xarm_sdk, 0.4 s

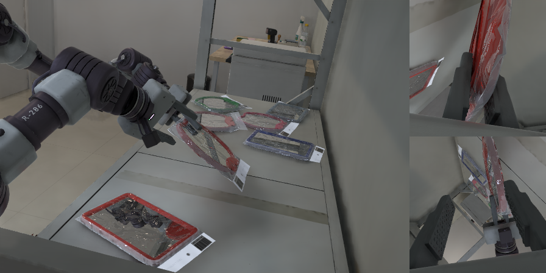R 580 177 215, 49 72 -49, -52 -21 -83, 63. L 582 351 138, 81 -39 -44, 51 11 85, 15. Camera 766 -591 517, -16 91 -37, 97 22 12
right.set_servo_cartesian([579.8, 176.9, 214.6, -120.4, 16.0, -43.3])
right.set_gripper_position(514)
left.set_servo_cartesian([581.7, 351.4, 138.1, 117.2, 16.8, 72.6])
left.set_gripper_position(121)

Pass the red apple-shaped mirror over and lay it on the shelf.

right.set_servo_cartesian([591.1, 181.0, 208.6, -122.0, 21.5, -47.9])
right.set_gripper_position(490)
left.set_servo_cartesian([632.0, 308.3, 157.3, 121.9, 21.5, 70.1])
left.set_gripper_position(3)
